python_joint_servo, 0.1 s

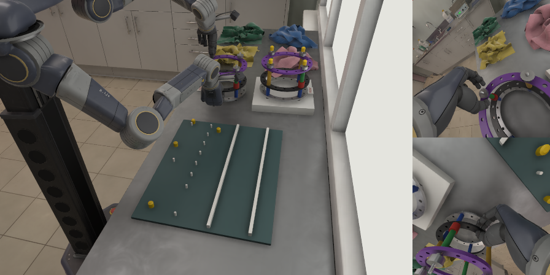R joints -4 53 -63 66 61 -63 152, 495 211 52, 12 95 -30, -3 -30 -95, 0, tips 15 39 123, 24 53 125, 6 52 126, -10 43 56, -22 42 51. L joints 53 95 -100 97 68 -106 135, 458 359 140, 1 0 -100, 4 -100 0, 35, tips 15 -22 125, 24 -72 126, 6 -72 126, -10 -40 66, -21 -39 60. Torso joints 659. Base. Camera 548 -823 641, -9 78 -62, 100 8 -4
right.servo_j([-0.073, 0.919, -1.092, 1.147, 1.058, -1.095, 2.655])
right.gripper.move(0.000)
right.move_thumb(0.015, 0.039, 0.123)
right.move_index(0.024, 0.053, 0.125)
right.move_middle(0.006, 0.052, 0.126)
right.move_ring(-0.010, 0.043, 0.056)
right.move_little(-0.022, 0.042, 0.051)
left.servo_j([0.927, 1.665, -1.750, 1.701, 1.187, -1.843, 2.354])
left.gripper.move(0.035)
left.move_thumb(0.015, -0.022, 0.125)
left.move_index(0.024, -0.072, 0.126)
left.move_middle(0.006, -0.072, 0.126)
left.move_ring(-0.010, -0.040, 0.066)
left.move_little(-0.021, -0.039, 0.060)
torso.move(0.659)
base.move(0.000, 0.000, 0.000)

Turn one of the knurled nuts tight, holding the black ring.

right.servo_j([-0.074, 0.921, -1.091, 1.144, 1.061, -1.098, 2.654])
right.move_thumb(0.016, 0.065, 0.111)
right.move_index(0.021, 0.043, 0.120)
right.move_middle(0.004, 0.028, 0.107)
left.servo_j([0.927, 1.665, -1.749, 1.701, 1.187, -1.843, 2.352])
left.gripper.move(0.025)
left.move_thumb(0.015, -0.028, 0.125)
left.move_index(0.024, -0.066, 0.126)
left.move_middle(0.006, -0.066, 0.126)
